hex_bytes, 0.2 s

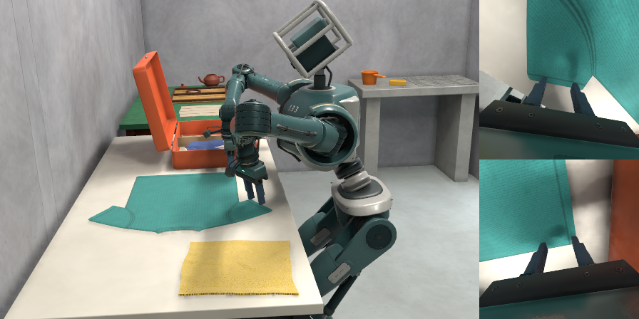R -51 659 1940, 0 100 1, -6 -1 100, 47. L 31 657 1646, 16 98 11, -56 0 83, 47. Base. Camera 688, -1 31 95, 100 3 0

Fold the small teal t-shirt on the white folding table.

8007FF8138008008009177F680182780080080092B800800800
